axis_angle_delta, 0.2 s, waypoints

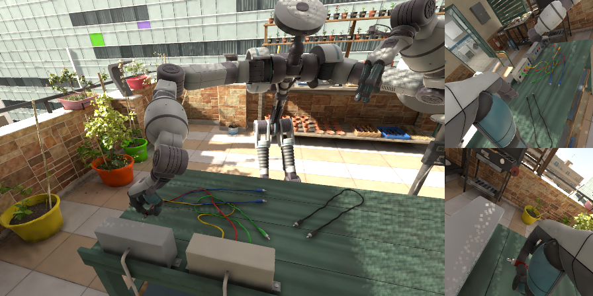R 696 -708 48, 2 0 -100, -43 -90 -1, 0, tips 23 46 132, 27 70 135, 9 56 78. L 587 73 392, 0 1 -100, -58 82 1, 119, tips 22 14 152, 30 -130 154, 6 -130 154. Base. Camera 1233 -474 568, -88 6 -47, 9 100 -4

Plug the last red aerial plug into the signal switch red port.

right position: 3.3 -1.6 -0.5; rotation: -0.92 -0.31 0.23 0.6; gripper: 0.0; thumb: 0.5 2.3 -1.3; index: 0.6 -2.4 -1.6; middle: 0.0 -0.1 0.1
left position: 0.1 0.0 -0.1; rotation: -0.37 0.92 -0.14 0.1
base: 0.0 0.0 0.0
